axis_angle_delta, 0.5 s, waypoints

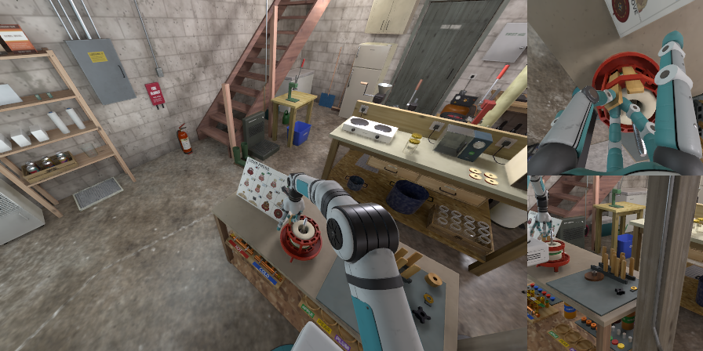R 508 486 203, 0 -1 -100, 19 -98 1, 8, tips 0 -12 146, 98 -32 141, 7 9 147, -7 9 146, -89 -29 145. Base. Camera 7 245 954, 57 49 -66, 65 -76 0

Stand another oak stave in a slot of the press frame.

position: 0.1 0.0 -2.0; rotation: 0.81 -0.56 0.17 0.1; gripper: 0.0; thumb: 0.0 1.1 -0.6; index: 0.2 -0.1 -0.2; middle: -0.3 -1.0 -0.5; ring: 0.3 -0.8 -0.4; little: -0.1 0.0 -0.1
base: 0.0 0.0 0.0
